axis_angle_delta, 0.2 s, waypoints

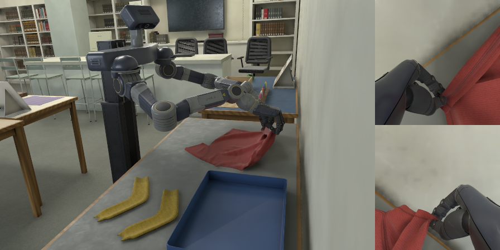R 714 -131 166, 32 5 -95, 93 15 32, 0, tips 15 39 124, 21 50 125, 7 50 126, -12 47 122, -28 49 109. L 648 225 54, 5 0 -100, -100 -1 -5, 2, tips 16 -35 125, 22 -51 126, 8 -52 127, -13 -47 121, -27 -49 109. Base. Camera 766 -1325 599, -33 89 -32, 94 33 -5

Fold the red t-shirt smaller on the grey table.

right position: 1.8 0.1 -1.0; rotation: 0.08 -0.65 0.75 0.7; thumb: 0.4 3.1 -1.6; index: -0.1 -1.8 -0.9; middle: -0.2 -1.0 -0.5; ring: 0.0 0.0 0.0; little: 0.0 0.0 0.0
left position: 1.5 0.1 -1.3; rotation: 0.18 0.98 0.00 1.6; gripper: 0.0; thumb: 0.3 -3.7 -1.8; index: -0.3 2.0 -1.0; middle: -0.3 1.2 -0.7; ring: 0.0 0.0 0.0; little: 0.0 0.0 0.0
base: 0.0 0.0 0.0
